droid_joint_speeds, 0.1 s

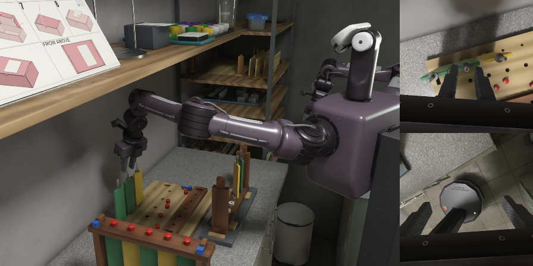R joints 143 74 -137 107 -78 27 115, 440 -344 232, 5 29 -96, 11 -95 -28, 110. L joints 117 55 -124 65 -68 13 -69, 619 490 223, 30 5 -95, 18 -98 0, 25. Torso joints 840. Base. Camera -476 1026 828, 73 -58 -37, -62 -78 0

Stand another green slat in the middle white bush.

[-0.01, -0.01, 0.00, -0.01, 0.01, 0.01, 0.00, 0.00, -0.07, -0.06, 0.00, -0.08, 0.05, 0.03, 0.00, 0.78, 0.000, 0.000, 0.000, 0.00]
